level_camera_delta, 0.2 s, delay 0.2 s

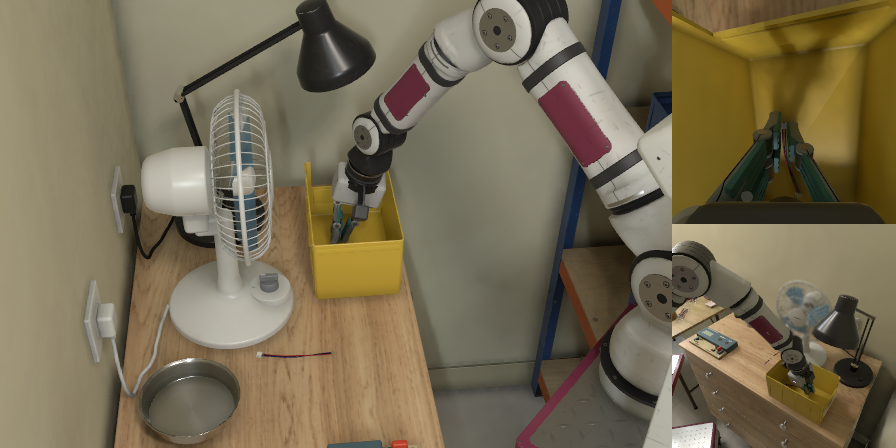R -2 1066 1277, -26 96 13, 97 26 3, 7. Camera 1105, -1 63 77, 100 1 0

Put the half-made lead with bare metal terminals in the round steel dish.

R500500500499500500519
